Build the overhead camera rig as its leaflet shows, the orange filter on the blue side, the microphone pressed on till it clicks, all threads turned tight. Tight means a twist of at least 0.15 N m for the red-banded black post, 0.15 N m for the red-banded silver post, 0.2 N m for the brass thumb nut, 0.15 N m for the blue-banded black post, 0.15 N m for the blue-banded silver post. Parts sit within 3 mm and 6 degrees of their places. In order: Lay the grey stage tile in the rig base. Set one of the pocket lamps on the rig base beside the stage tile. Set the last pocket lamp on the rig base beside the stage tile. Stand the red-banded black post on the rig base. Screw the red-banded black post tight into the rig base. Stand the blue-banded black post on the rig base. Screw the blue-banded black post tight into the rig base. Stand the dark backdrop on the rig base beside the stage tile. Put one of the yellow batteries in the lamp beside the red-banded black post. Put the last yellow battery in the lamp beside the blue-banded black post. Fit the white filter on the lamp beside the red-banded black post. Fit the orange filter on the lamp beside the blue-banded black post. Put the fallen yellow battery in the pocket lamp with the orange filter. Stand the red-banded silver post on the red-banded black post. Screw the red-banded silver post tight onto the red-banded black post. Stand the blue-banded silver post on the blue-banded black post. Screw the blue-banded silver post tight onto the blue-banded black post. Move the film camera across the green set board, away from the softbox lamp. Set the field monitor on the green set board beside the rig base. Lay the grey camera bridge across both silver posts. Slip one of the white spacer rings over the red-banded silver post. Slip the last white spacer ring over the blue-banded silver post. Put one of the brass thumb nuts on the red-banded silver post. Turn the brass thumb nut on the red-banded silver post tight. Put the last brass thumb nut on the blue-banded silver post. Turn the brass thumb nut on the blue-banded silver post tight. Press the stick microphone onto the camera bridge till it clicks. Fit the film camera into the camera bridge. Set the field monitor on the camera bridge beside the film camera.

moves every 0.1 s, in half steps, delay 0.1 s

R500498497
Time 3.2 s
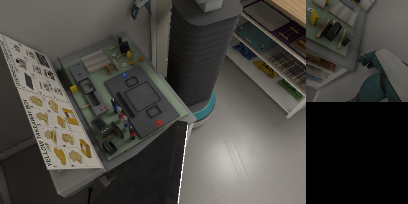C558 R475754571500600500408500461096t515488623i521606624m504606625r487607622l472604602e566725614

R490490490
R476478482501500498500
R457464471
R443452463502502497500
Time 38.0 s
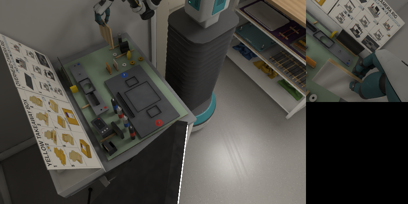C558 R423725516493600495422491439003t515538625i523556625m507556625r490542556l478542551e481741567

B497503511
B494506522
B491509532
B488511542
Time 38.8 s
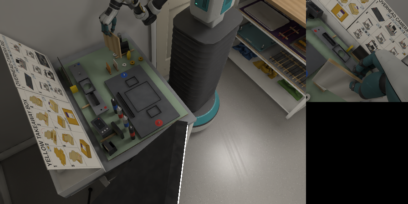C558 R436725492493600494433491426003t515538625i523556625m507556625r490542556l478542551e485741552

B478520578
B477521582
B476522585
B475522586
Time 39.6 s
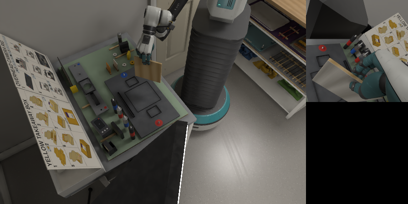C558 R491724441497600492473491404003t515538625i523556625m507556625r490543556l478542551e508740517

B480518570
B482517564
B484515556
B487513547
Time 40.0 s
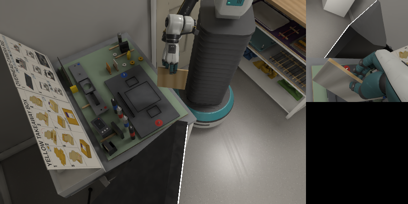C558 R522725428498600491493491401003t515538625i523556625m507556625r490543556l478542551e523740505

B490510538
B493507528
B495504517
hold
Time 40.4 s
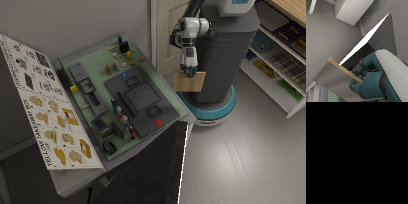C558 R540724423499600491505491401003t515538625i523556625m507556625r490543556l478542551e532740500

hold
hold
hold
hold
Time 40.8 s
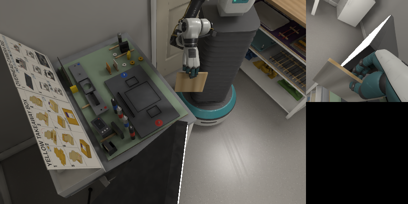C558 R541725423500600491506491401003t515538625i523556625m507556625r490543556l478542551e533740500

hold
hold
hold
R479502505503494502500
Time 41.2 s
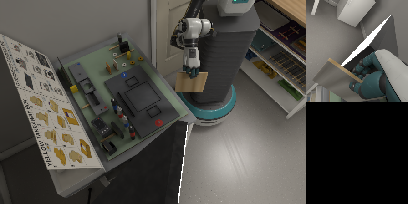C558 R542725423500600491506491401003t515538625i523556625m507556625r490543556l478542551e533741500

R454508508508490503500
R428514514512484507500
R416518515515482506500
R408520517517480508500
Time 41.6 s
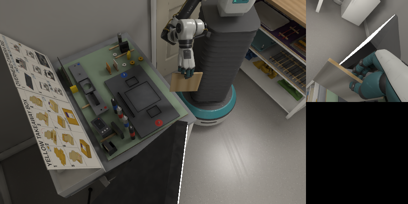C558 R533727424497600496512496401003t515538625i523556625m507556625r490543556l478542551e516733507

R401520516517478508500
R397520518518476509500
R395522517518476509500
R395522514517476510500
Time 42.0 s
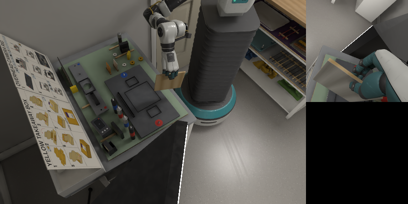C558 R513732428492599507527509404003t515538625i523556625m507556625r490543556l478542551e494712519

R395522514516476509500
R399522515516476509500
R401522516518478509500
R416520515516480509500
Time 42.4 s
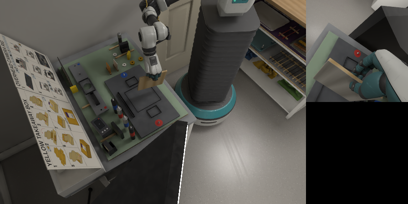C558 R491737431484597517541522412003t515538625i523556625m507556625r490543556l478542551e490704520

R436514512512484507500
R464506508508490506500
R486500505
hold
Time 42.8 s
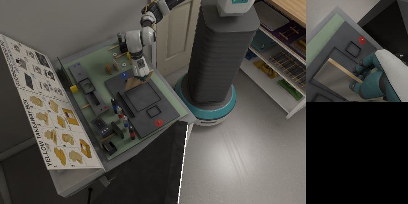C558 R477741433478595523550532419003t515538625i523556625m507555625r490543556l478542551e494708514

hold
hold
R503508502500498500500t500515495
R503520502503494500500t500513496i499493498m499492496
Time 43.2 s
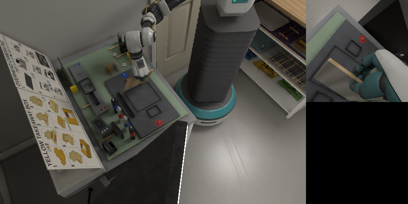C558 R477741434477594524550533420003t515538625i523556625m507555625r490543556l478542551e494708514

R503526502503492500500t499512496i499494498
R503522502503494500500i500495498m499494497
R503516502t500512496
R503512502i499496498
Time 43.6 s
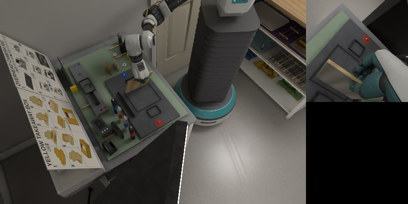C558 R477746434476594524553534422003t515537625i523556625m506555625r490543556l478542551e496711513

R503508502t500511496
R503504502
R505500504
R506498505t500511497i500496499m500495498
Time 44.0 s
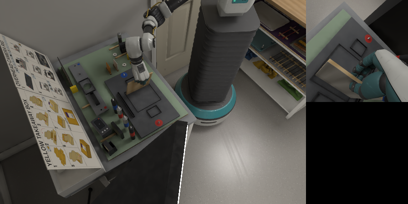C558 R477748434476594525553534423004t515537625i523556625m506555625r490543556l478542551e496712513

R508496506
hold
R502498501502500497500
R494502498505500494500
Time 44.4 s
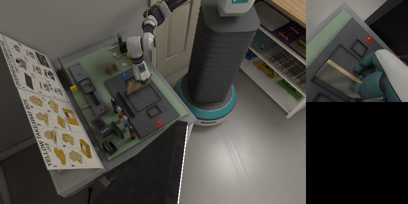C558 R478748434476594524553534423004t515537625i524556625m506555625r490543556l478542551e496712514

R494504495503500492500
R495504496505500494500
R497502498
R500500500502500497500
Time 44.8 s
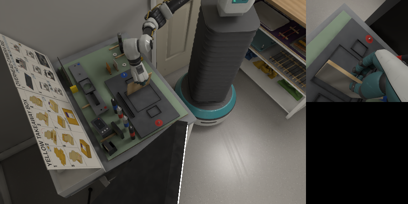C558 R476750433480594527555533423004t514537625i524556625m506555625r490543556l478542551e498713510

R499500502
hold
hold
hold
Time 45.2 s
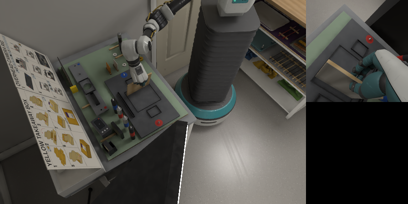C558 R476750433482594528556533424004t515537625i524556625m506555625r490543556l478542551e499713507

R502496501
hold
hold
hold
R503496502
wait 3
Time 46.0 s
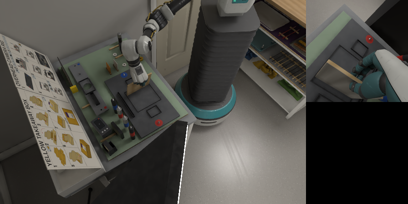C558 R476750433482594528555533424004t515537625i524556625m506555625r490543556l478542551e499713507

Rt501508498i499497499m500496498
Rt500502500i500499500m500499500
Rt500499500i500501500m500501500
Rt500497500i500504500m500504500
Rt500494499i500506500m500506500
Rt500483499i500517500m500518500r500500503l500499501
Rt500475499i500526500m500526500r500498506l501498505
Rt500481499i500520500m500520500r500499504l500499504
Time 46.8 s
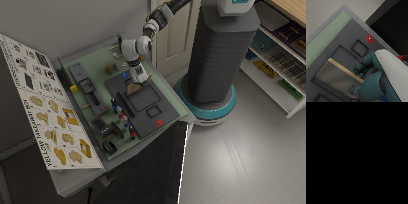C558 R476750433482594528555533424021t515528625i524565625m506564625r490543557l478541551e499713507

Rr500498505l500499502
Rt500497500l501498503
Rr500498503
Rr500500502
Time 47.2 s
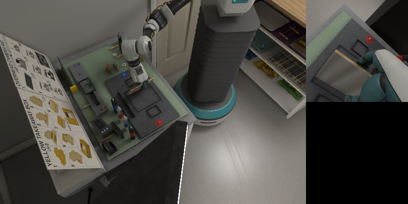C558 R476750433482594528555533424060t515509624i524585625m506584625r490541563l478539556e499713507

Rr500500502l500500501
hold
Rl500501501
hold
Rl500501501
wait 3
R502496504
hold
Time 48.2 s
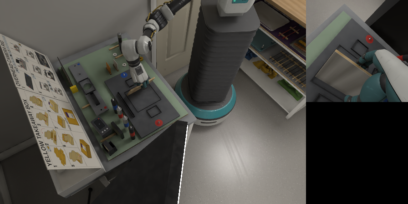C558 R476750433482594528555533424060t515509624i524585625m506584625r490540566l479539559e499713507

hold
hold
R508506493504502505500
R512516484508504509500
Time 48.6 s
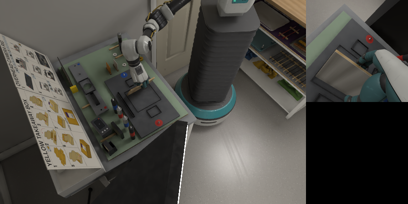C558 R476750433482594528555533424060t515509624i524585625m506584625r490540566l479539559e499713508

R517522473512506511500
R519520471512508511500
R520522473
R518524479505502504500
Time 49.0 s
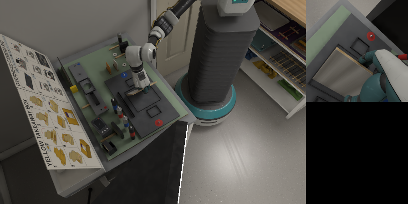C558 R478754429477591535550542424060t515509624i524585625m506585625r490540566l479539559e508718498

R515528484
R514530485
R514530485
R512532487
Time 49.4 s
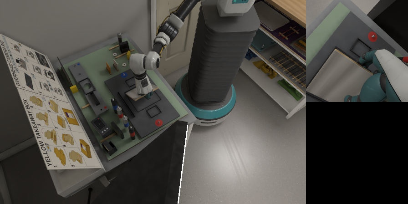C558 R481760424476590538549544425060t515509624i524585625m506585625r490540566l479539559e514720492

R511532488i499499500
R510532490
R510532490
R508534493i500499500
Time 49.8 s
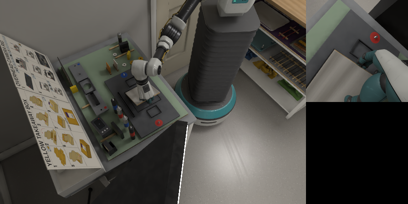C558 R483767421476590538549544425060t515509624i523585625m506585625r490540566l479539559e518721489

R505526496
R506518499
R506506499
R507500498
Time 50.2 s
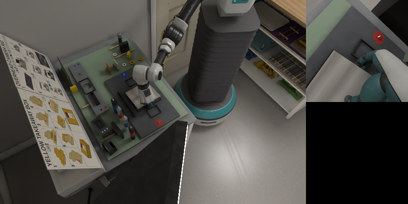C558 R484774420476590538549544425060t515509624i523584625m506585625r490540566l479539559e521721487

R505496496
R506496495i501499500
R508496496
R508496496
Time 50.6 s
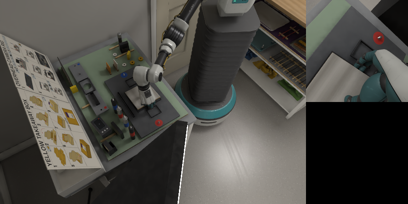C558 R484774419476590537549544425060t515509624i524584625m506585625r490540566l479539559e522721485

R507496498i500501500
R506494495
R508494493
R508494493
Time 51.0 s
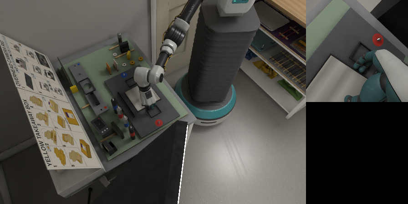C558 R485774417476590537549544425060t515509624i524584625m506585625r490540566l479539559e523720484

R507496498
R504496501
hold
hold
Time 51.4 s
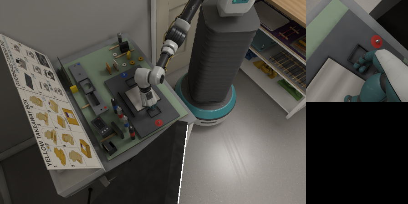C558 R486774416476590537549544425060t515509624i524584625m506584625r490540566l479539559e524719482

R503474502t500511500i500489500m500489500
R502448504t500505500i499498500m500498500r500500499
R492420507497508500500t501509499i499496499m500496499r500500497l500500498
R484412511496516499500t501510499i499495500m500496499l501500497
R474424515493526500500t500503500i500495500m500495500r500500501l500500501
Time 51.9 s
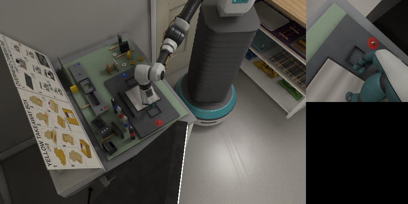C558 R486766416477590537548544424048t515516624i523580625m506580625r490540565l479539559e522719484

R466448519493532500500i501496501m500496501l500500502
R461466523494538501500t500502500i500499500m500499500
R460470520493538500500t500499500
R460472520492538501500
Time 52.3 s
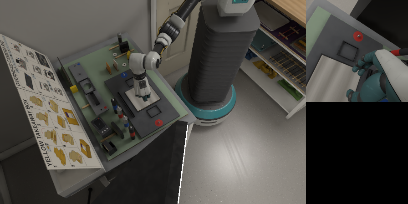C558 R479755419484592537531540414038t515521624i524574626m506574625r490540566l479539559e515717489

R460472520492538501500
R462472521492538501500
R462470521492538501500
R461472523493538500500i501500500
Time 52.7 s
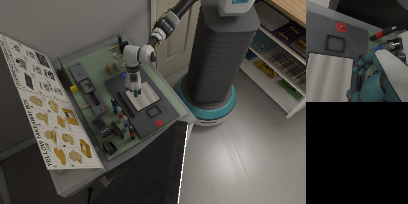C558 R471750422493594535506535407039t515520624i523574625m506574625r490540566l479539559e508716496

R459472522493538500500
R462472521492536501500
R462470521492538501500
R461470523492538501500
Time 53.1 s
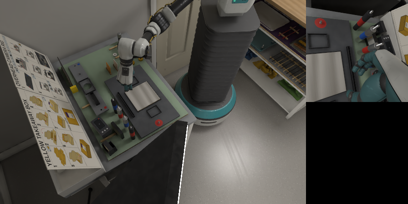C558 R463745426502595530481530406039t515520624i524574625m506574625r490540566l479539559e501713503

R462470521490538500500
R463474523492536501500
R465474521493534500500
R470478517494528501500
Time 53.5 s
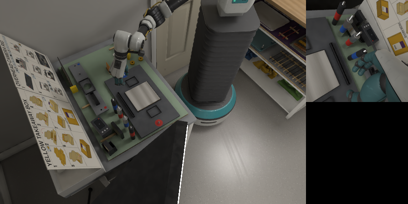C558 R455740430509597523457524413039t515520624i524574625m506574625r490540566l479539559e496708510

R478482513494522501500
R490488510497512500500
hold
hold
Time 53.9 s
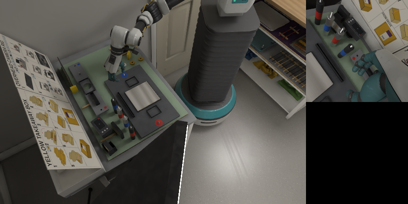C558 R450737432512598518444521420039t515520624i524574625m506574625r490540566l479539559e493705514

hold
B501500500
B506499500
B512499500
R502498497 B519498500
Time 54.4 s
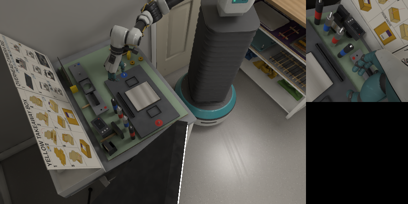C558 R450737432512598518444521420039t515520624i524574625m506574625r490540566l479539559e493705513

B526497500
B532496500
B538496500
B542496500
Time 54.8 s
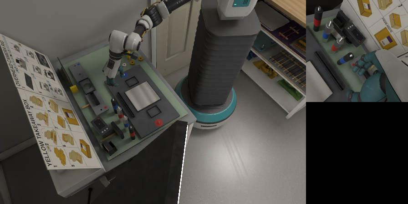C558 R450737422512598518444521420039t515520624i524574625m506574625r490540566l479539559e492705502

B545496499
B548495499
B551494500
B553494500
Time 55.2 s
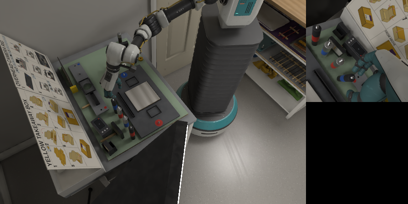C558 R448737404512598518444521420039t515520624i524574625m506574625r490540566l479539559e491705485

B554495500
B554495500
B552494500
B550494500
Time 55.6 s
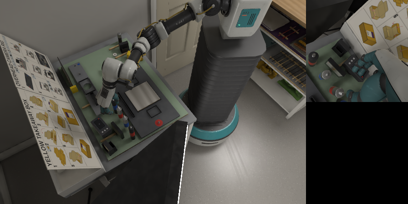C558 R447737381512598518444522420039t515520624i524574625m506574625r490540566l479539559e490705463

R501496506 B547495499
B545496499
B540496500
B535496500
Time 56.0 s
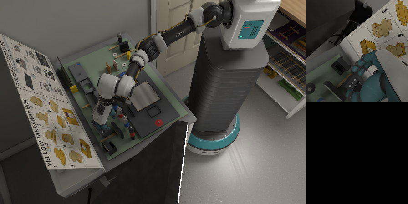C558 R445737362512598518444522420039t515520624i524574625m506574625r490540566l479539559e488705443

B529497500
B524497500
B517498500
B510499500
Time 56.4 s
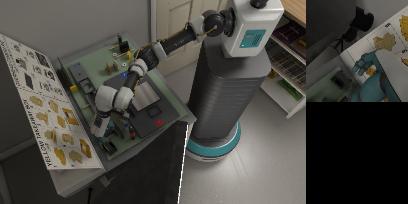C558 R445737349512598518444522420039t515520624i524574625m506574625r490540566l479539559e487705431

hold
hold
hold
hold
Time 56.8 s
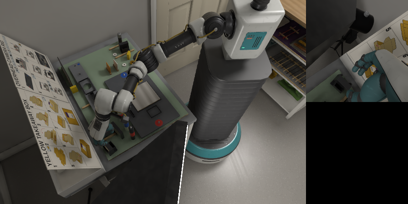C558 R445737347512598518444522420039t515520624i524574625m506574625r490540566l479539559e487705428

hold
hold
hold
hold
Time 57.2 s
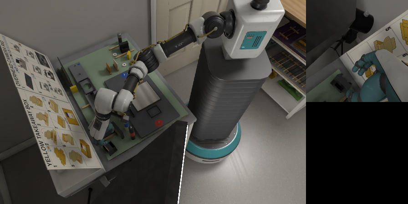C558 R445737347512598518444522420039t515520624i524574625m506574625r490540566l479539559e488705428

hold
R496514505499506502500
R488532509499512502500
R482556511496520502500
R476566512495524504500
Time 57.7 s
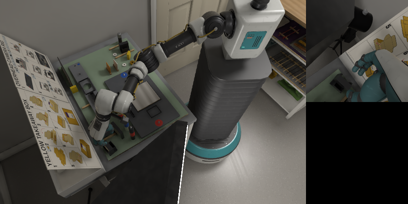C558 R443741347512598517441521422039t515520624i524574625m506574625r490540566l479539559e488706429

R479574512495522504500
R483574510498518503500
R491564508499512502500
R498550503
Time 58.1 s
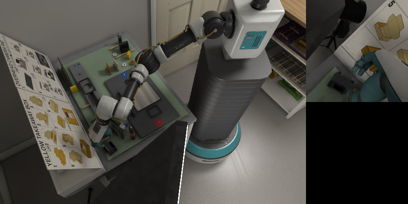C558 R439755349513598513430518431039t515520624i524574625m506574625r490540566l479539559e489711431

R500524503499502502500
hold
hold
R503496502
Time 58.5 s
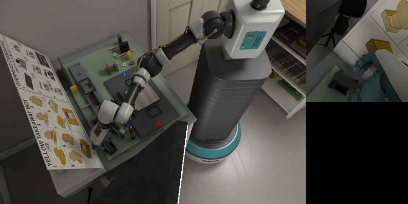C558 R438762349513599512428517433039t515520624i524574625m506574625r490540566l479539559e491715430

hold
R503508502
R503528502
R503544502
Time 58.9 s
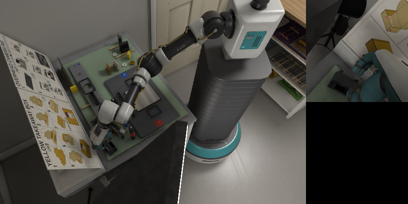C558 R438763349512599512428517433039t515520624i524574625m506574625r490540566l479539559e492715430

R503548500
R502534501
R503516502
hold
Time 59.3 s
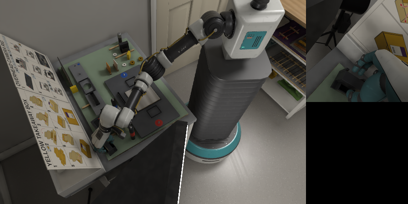C558 R438772349513598512428517433039t515520624i524574625m506574625r490540566l479539559e495719428

R503496502
Rt500504500i500495500m500496500
hold
Rt500504500i500495500m500496501
Rt500503500i500495500m500496501
